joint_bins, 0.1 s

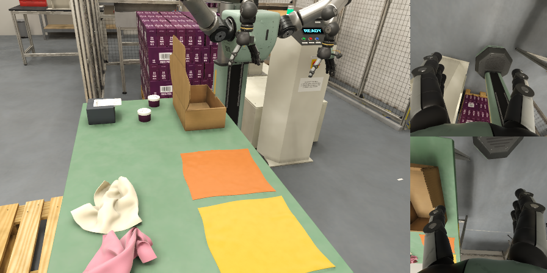R joints 151 51 -118 136 -79 40 80, 361 -234 214, 1 0 -100, 1 100 0, 126, tips 0 -75 145, 23 74 147, 0 74 147, -23 74 147. L joints 140 48 -129 129 -72 25 -106, 416 251 127, 0 0 -100, 0 -100 0, 126, tips 0 76 145, 23 -74 147, 0 -74 147, -23 -74 147. Torso joints 654. Base. Camera 1567 -1066 587, -77 41 -48, 45 89 4

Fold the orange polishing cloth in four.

128 128 128 128 128 128 128 255 128 128 128 128 128 128 128 128 128 128 128 128 128 128 128 129 128 128 129 255 128 128 128 128 128 128 128 128 128 128 128 128 128 147 137 128
